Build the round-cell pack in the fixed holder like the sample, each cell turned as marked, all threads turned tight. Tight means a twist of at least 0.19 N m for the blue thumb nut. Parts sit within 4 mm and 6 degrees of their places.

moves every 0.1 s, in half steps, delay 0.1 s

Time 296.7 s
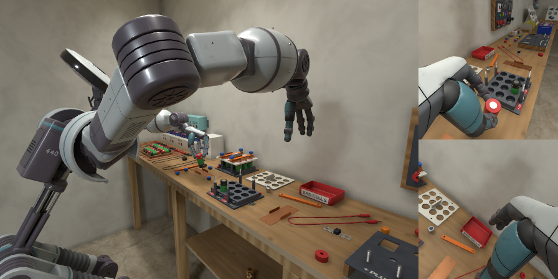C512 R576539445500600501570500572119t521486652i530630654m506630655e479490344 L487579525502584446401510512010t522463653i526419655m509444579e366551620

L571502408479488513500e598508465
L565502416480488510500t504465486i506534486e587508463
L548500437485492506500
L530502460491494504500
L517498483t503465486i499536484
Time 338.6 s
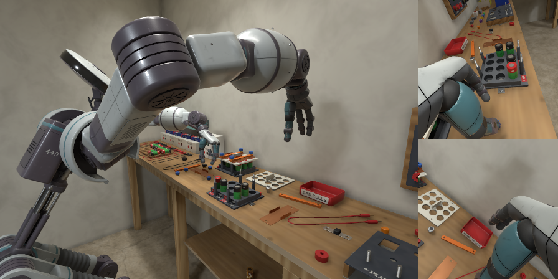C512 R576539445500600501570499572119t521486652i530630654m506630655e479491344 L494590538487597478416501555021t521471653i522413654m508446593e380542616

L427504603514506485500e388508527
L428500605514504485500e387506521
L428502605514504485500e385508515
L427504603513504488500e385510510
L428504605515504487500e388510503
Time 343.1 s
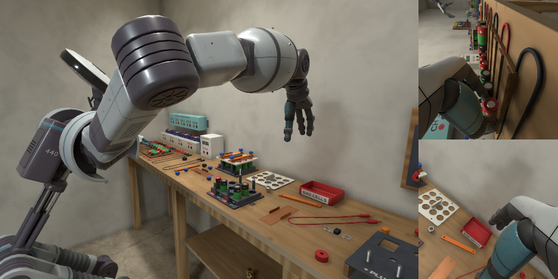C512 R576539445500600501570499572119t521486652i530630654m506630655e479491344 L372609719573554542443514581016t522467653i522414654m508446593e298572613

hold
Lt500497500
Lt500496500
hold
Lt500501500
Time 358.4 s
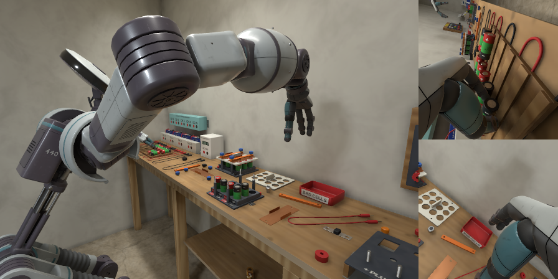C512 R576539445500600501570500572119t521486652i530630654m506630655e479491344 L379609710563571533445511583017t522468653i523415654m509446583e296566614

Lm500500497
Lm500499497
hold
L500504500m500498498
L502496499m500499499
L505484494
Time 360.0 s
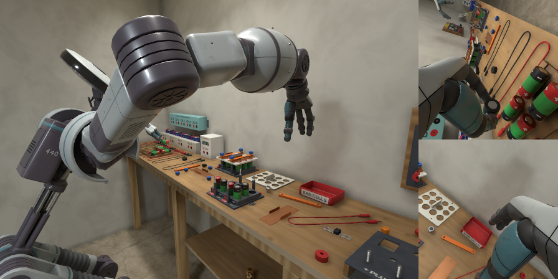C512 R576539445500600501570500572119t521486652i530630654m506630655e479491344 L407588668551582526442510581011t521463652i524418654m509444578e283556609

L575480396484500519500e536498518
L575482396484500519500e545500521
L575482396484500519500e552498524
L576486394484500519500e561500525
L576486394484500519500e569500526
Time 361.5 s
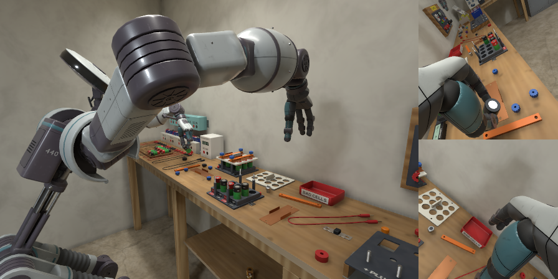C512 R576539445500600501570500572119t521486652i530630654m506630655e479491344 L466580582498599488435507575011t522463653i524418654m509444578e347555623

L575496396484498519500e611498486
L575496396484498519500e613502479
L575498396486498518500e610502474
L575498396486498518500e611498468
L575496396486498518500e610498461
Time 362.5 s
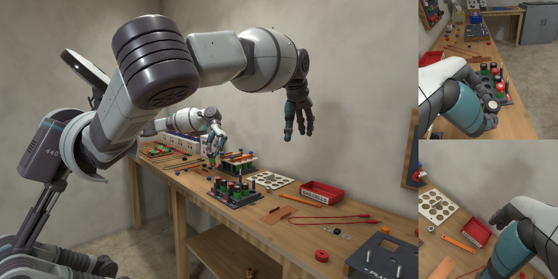C512 R576539445500600501570500572119t521486652i530630654m506630655e479490344 L505579524462584463432501573011t522463653i524418654m509444578e407555601

L573502397486498518500e593510424
L571500401486498518500e588508421
L564502408487498517500e576510422
L548502430491498511500e557506439
L531500455493498508500e533496461
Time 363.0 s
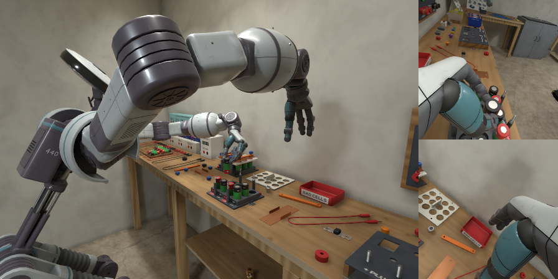C512 R576539445500600501570500572119t521486652i530630654m506630655e479491344 L521579500450573453431499572011t522463653i524418654m509444578e426557584

L516500481e515488484
hold
Lt504479494
hold
L500500500
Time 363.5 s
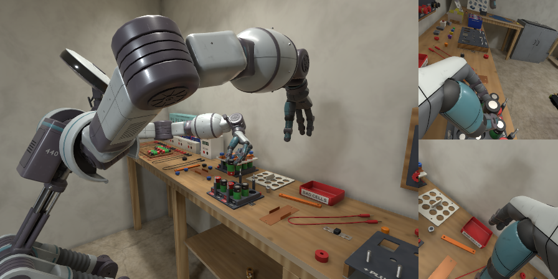C512 R576539445500600501570500572119t521486652i530630654m506630655e479491344 L524579496449571452431499572011t523463653i524418654m509444578e431555579

hold
L500504500
L500514500499500498500e497502502
L500530500e495496506
L502548499500498497500e495504506
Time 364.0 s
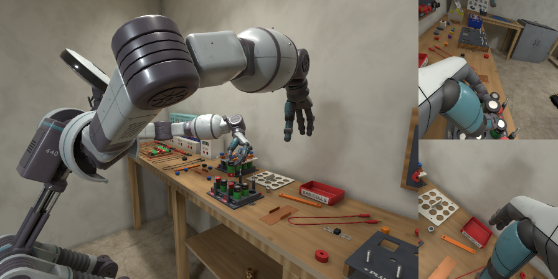C512 R576539445500600501570500572119t521486652i530630654m506630655e479491344 L524581496449571451430500572011t523463653i524418654m509444578e431556579

L502560499500498497500e495522504
L500562500e494534499
L500556500e498530497
L500544500
L500530500
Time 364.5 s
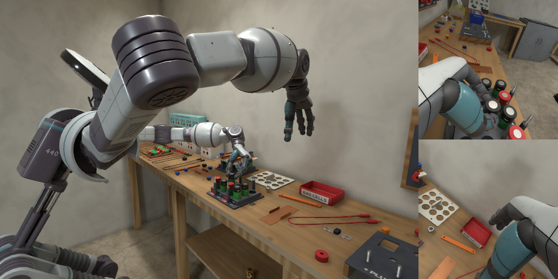C512 R576539445500600501570500572119t521486652i530630654m506630655e479491344 L525597496450572451430500571011t523463653i524418654m509444578e430562579

L500518500
L500510500
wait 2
L500498500
hold
Lt502489497i501511497
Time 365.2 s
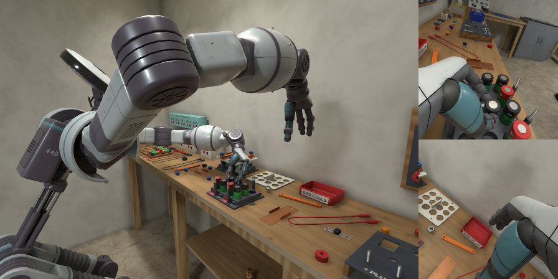C512 R576539445500600501570500572119t521486652i530630654m506630655e479491344 L525600496450572451430500571011t523463653i524418654m509444578e430564579

Lt501500500i500501500
Lt500501500i500499500
hold
Lt500500499i500499500
Lt500501500
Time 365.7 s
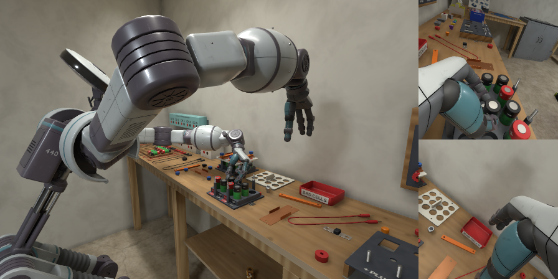C512 R576539445500600501570500572119t521486652i530630654m506630655e479491344 L525600496450572451430500571015t523466653i524416654m509444578e430564579

Lt500503500i500497500
Lt500503500
Li500498500
Lt500503500m500501505
L500496500t499503500i499500500m500501507
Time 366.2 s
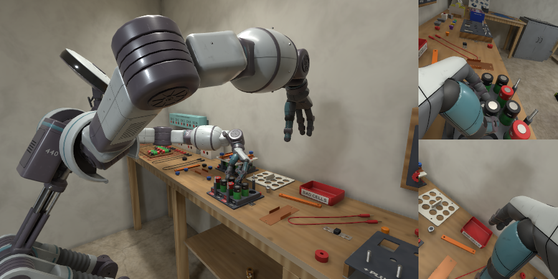C512 R576539445500600501570500572119t521486652i530630654m506630655e479491344 L525600496450572451430500571019t523469653i523413654m509445579e430564579

L500488500m500500507
L495476506500500497500m500500508
L485466521504500495500m500500507
L469466542507500492500m500500503e466470545
L452472570509500489500m500500503e444470566
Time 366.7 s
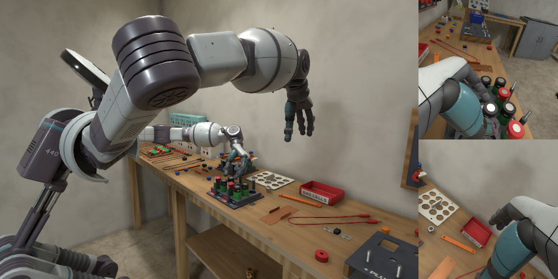C512 R576539445500600501570500572119t521486652i530630654m506630655e479491344 L522594500453575453430501571022t522471653i523413654m509445591e426559584

L439480589509500486500e424476578
L430488598510500483500e409484582
L428490602511502482500e407482576
L428494602514502482500e402486569
L428496602513500483500e400488563
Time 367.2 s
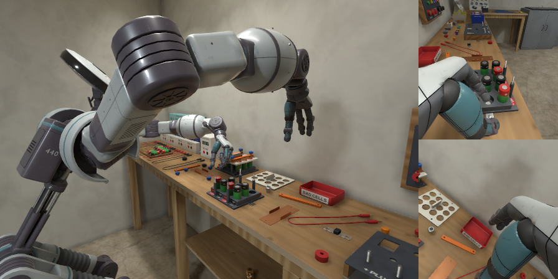C512 R576539445500600501570499572119t521486652i530630654m506630655e479491344 L504591526466586462430505572021t522471653i523413654m509446592e402554605

L428498602513500483500e400488556
L428500602513502483500e399490549
L428500602513502483500e399498542
L428502602513500483500e396500537
L428500602513500483500e392496532
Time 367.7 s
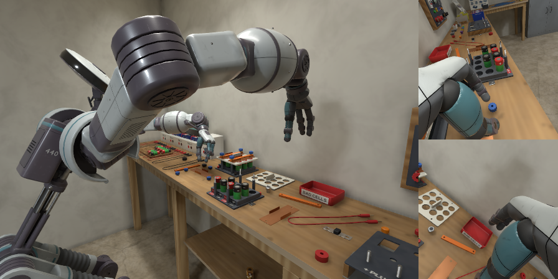C512 R576539445500600501570499572119t521486652i530630654m506630655e479491344 L487591551480594472431507572021t522471653i523413654m509446592e379553616

L428500602513500483500e393494526
L427502600514502485500e395498520
L427502600514502485500e396500514
L430502601514500482500e394504508
L430504601513500483500e394504504
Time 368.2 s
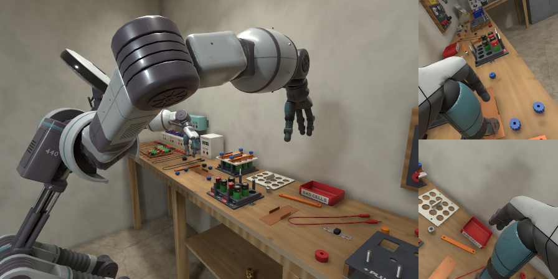C512 R576539445500600501570499572119t521486652i530630654m506630655e479491344 L468591579496599483433510574021t522471653i523413654m509446592e349552623

L427504600513500483500e397502498
L427504600513500483500e404504494
L430504601513500483500e406502490
L430506601514500482500e411502486
L428508602515500484500e414502484
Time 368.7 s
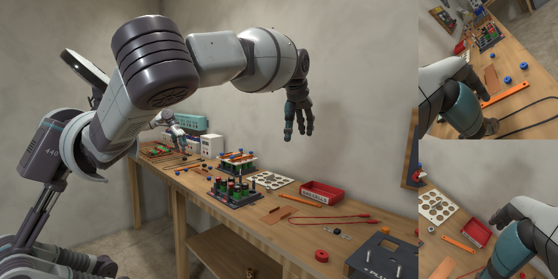C512 R576539445500600501570499572119t521486652i530630654m506630655e479491344 L449592607513599495435512575021t522471653i523413654m509446592e321553622

L428506602513500483500e420500482
L429506599513500483500e426500480
L429506599514500482500e429500478
L428508602514500482500e436502477
L427510600513500483500e442498478
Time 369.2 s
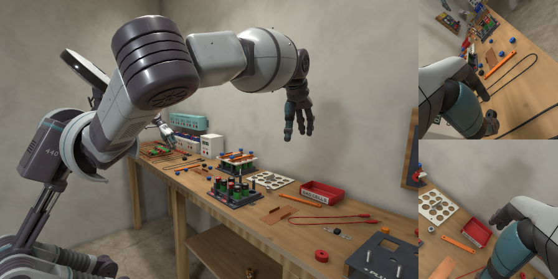C512 R576539445500600501570499572119t521486652i530630654m506630655e479491344 L431594635530595508437514577021t522471653i523413654m509446592e300554617

L429510599513500483500
L430510601515500484500
L428512602515500484500
L428510602514498482500e469500485
L430512601514498482500e477500489
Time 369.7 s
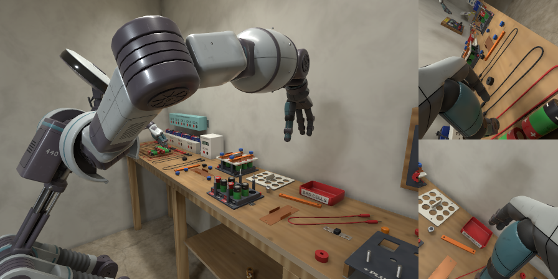C512 R576539445500600501570499572119t521486652i530630654m506630655e479491344 L410596665547586520440515579021t522471653i523413654m509446592e285555611

L429514599514500482500e484502492
L429518599514500482500e492506496
L430518598513498483500
L435522594513498483500
L447520576512500486500
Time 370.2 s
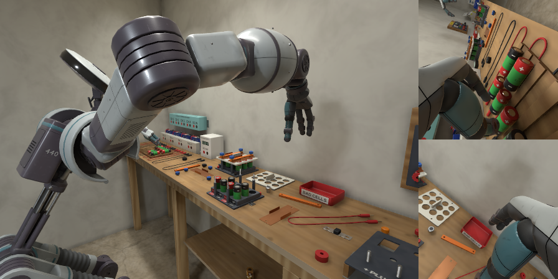C512 R576539445500600501570499572119t521486652i530630654m506630655e479491344 L393599690559576528442515580021t522471653i523413654m509446592e283556610

L465518553508500491500
L482512530505498496500
L494504512
hold
hold
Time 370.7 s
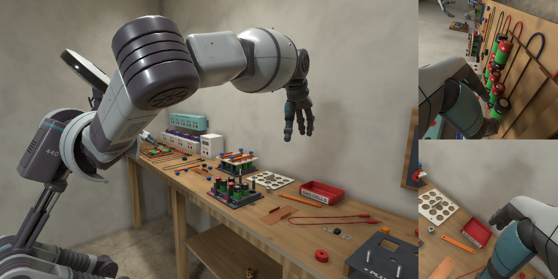C512 R576539445500600501570500572119t521486652i530630654m506630655e479491344 L386602700564570532443515581021t522471653i523413654m509446592e287560611

hold
L500508500
L499516498
L498526497e496498498
L498530497503500500500
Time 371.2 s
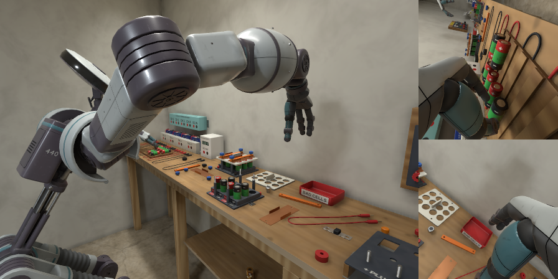C512 R576539445500600501570500572119t521486652i530630654m506630655e479491344 L386604700563570532443514581021t522471653i523413654m509446592e286560611

L499524498
L500516500
L500510500t499497500i500504500
Li500499500
hold
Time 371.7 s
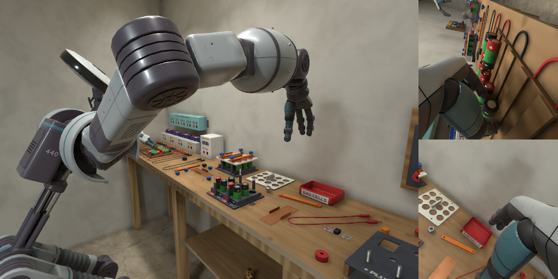C512 R576539445500600501570499572119t521486652i530630654m506630655e479491344 L386609700563570533443514581020t521470653i522414655m509446592e286560611

Lt500501500i500501500
Lt501496499i501507499m500500499
L502504499t501487497i502515497m500500496
Lt502478495i503523494
Lt503476494i504523494m500500496
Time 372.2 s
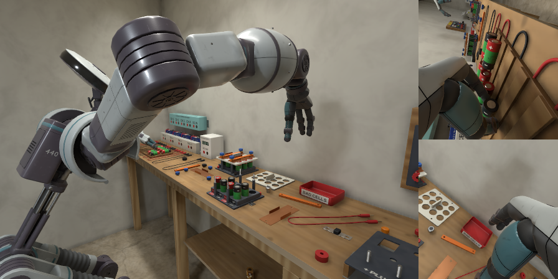C512 R576539445500600501570500572119t521486652i530630654m506630655e479491344 L386609700563570533443514581019t521470653i523415654m509445590e286560611

Lt503475494i504523494m500500496
Lt502475493m500500496
Lm500500496
Lm500500496
Lm500500496
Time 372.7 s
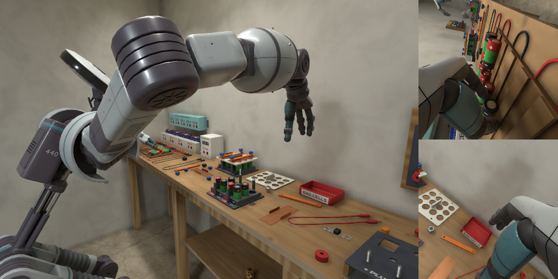C512 R576539445500600501570500572119t521486652i530630654m506630655e479491344 L386609700563570534442513581018t522469653i523416654m509445584e286560610

Lm500500496
Lm500499497
Lm500499498
hold
L502500499
L503490498
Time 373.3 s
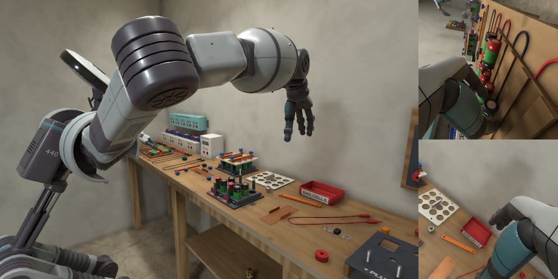C512 R576539445500600501570500572119t521486652i530630654m506630655e479491344 L386609700563570534442513581018t522470653i523417654m509444579e286560610

L511470485t502474493
L524450468t501477493i503522493
L538438447t502478494
L551438428
L562448415497502502500e479476491
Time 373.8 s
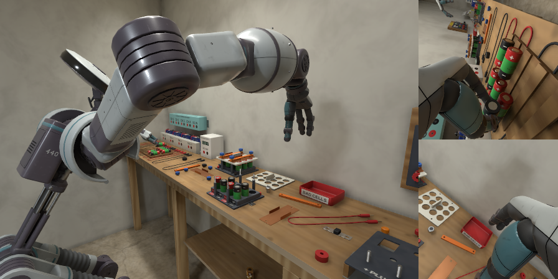C512 R576539445500600501570500572119t521486652i530630654m506630655e479491344 L392598691563570533442513581012t522465652i523420654m509444579e282557609

L570460409493502508500
L575468406491502511500
L575474403489502515500
L575474403487502519500e530494518
L575476403485502521500e541494522
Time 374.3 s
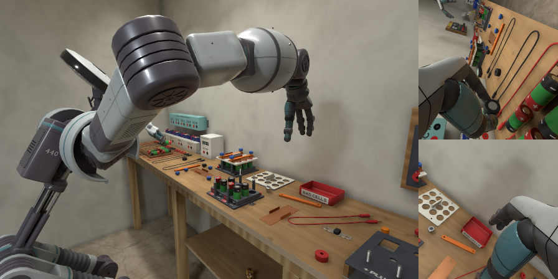C512 R576539445500600501570500572119t521486652i530630654m506630655e479491344 L413589663553580527441512580012t522465652i523420654m509444579e282553609

L578480403485504521500e552494527
L576484404487504519500
L576484404487502519500
L575484403485502521500
L577486402485502521500e577494528
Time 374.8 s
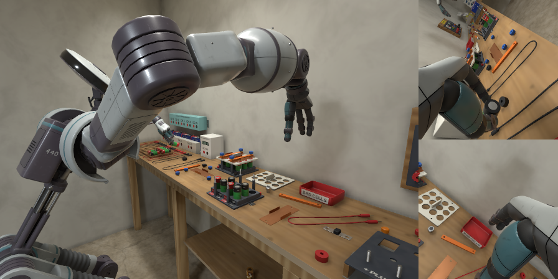C512 R576539445500600501570500572119t521486652i530630654m506630655e479491344 L433585637537592515440511580012t522465652i523420654m509444579e298553616

L578488403487502519500e584488527
L578488403487502519500e589492524
L576490404485502521500e595492522
L578490403485502521500e597490518
L577492402487502519500e607492514
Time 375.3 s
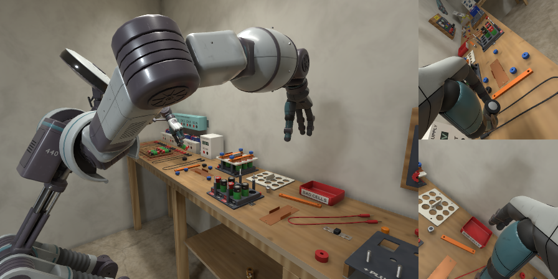C512 R576539445500600501570500572119t521486652i530630654m506630655e479491344 L451583613520598504440509579012t522465652i523420654m509444579e317550622

L578490403487502519500e608490508
L576492404487500519500e607488504
L576494404487500519500e608492498
L575494403487502519500e613494492
L578494403487502519500e618492485
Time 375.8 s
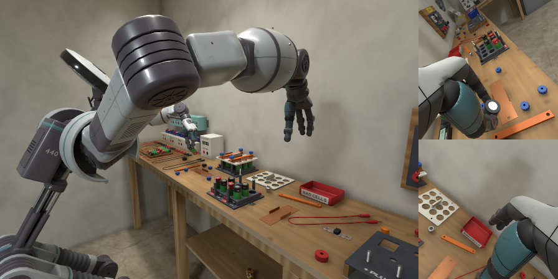C512 R576539445500600501570500572119t521486652i530630654m506630655e479491344 L473581583499600491439507579012t522465652i523420654m509444579e353547623

L578496403487502519500e616492479
L577498402487502519500e616496472
L577496402487502519500e616498465
L575498403487500519500e614498459
L576498404487500519500e613502452
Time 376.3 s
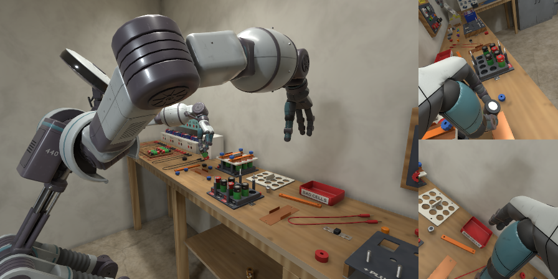C512 R576539445500600501570500572119t521486652i530630654m506630655e479491344 L491580559481596480439504579012t522465652i523420654m509444579e379546617

L578498403487500519500e613500444
L577500402487502519500e608502438
L575500403487502519500e605506430
L575500403487500519500e605508423
L577500402489500518500e603508414
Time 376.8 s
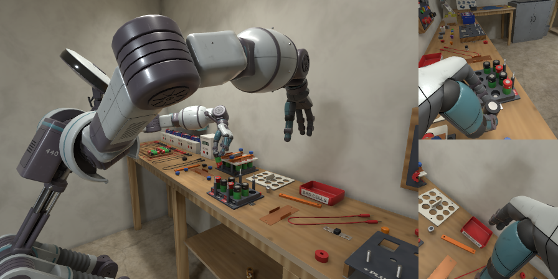C512 R576539445500600501570500572119t521486652i530630654m506630655e479491344 L514579530460586468440502580012t521465652i523420654m509444579e415547596

L577502402489500518500e597512406
L575502406489502518500e593508397
L568502410489502518500e585506393
L554500428491500514500e567504409
L538500450494500509500e540502433
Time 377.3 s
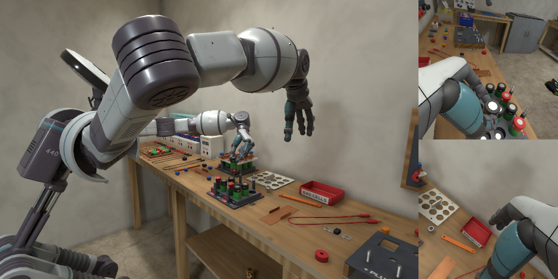C512 R576539445500600501570500572119t521486652i530630654m506630655e479491345 L531580507446574460441500580012t521464652i523420654m509444579e436549574

L519500476
L507500492498500501500
hold
hold
hold
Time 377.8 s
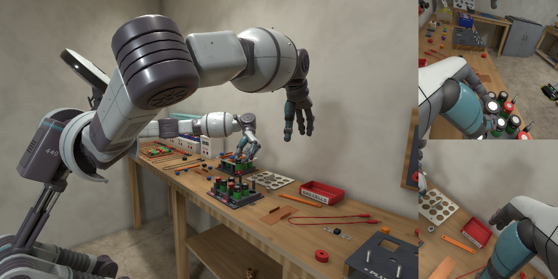C512 R576539445500600501570500572119t521486652i530630654m506630655e479491344 L534579502444572459441500580012t521465652i523420654m509444579e442549564

hold
L500508500
L499520498503498500500t504478494
L499540498504498502500
L499554498502500503500
